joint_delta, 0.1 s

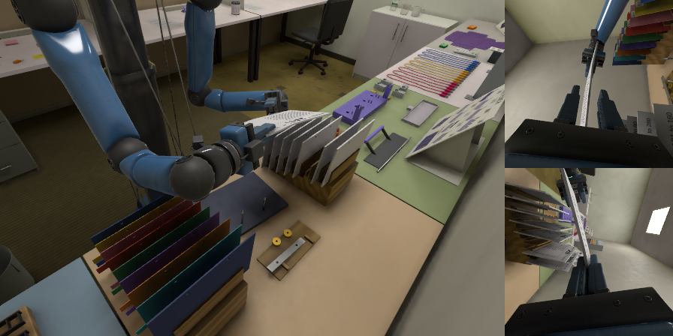R joints -1 30 92 89 -98 12, 553 17 308, -13 99 -9, -34 4 94, 8. L joints 29 -14 117 108 -82 -3, 427 169 240, 51 -79 33, 39 -13 -91, 32. Torso joints 675. Base. Camera 869 -364 656, -50 53 -68, 70 72 5

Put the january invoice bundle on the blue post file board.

R500500500502501499492 L479503502498518498500 B500500500
